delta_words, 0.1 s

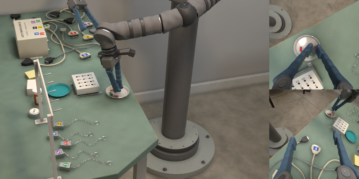R -181 981 1941, 51 62 -59, -46 -37 -80, 124. L -41 1078 1582, 21 97 -9, -33 -2 -94, 10. Camera 1128, 2 57 82, 100 -3 0

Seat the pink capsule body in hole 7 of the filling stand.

R right 0 tipaway 0 L down 14 near 1 tipaway 1 ccw 7 tipright 1 open 1
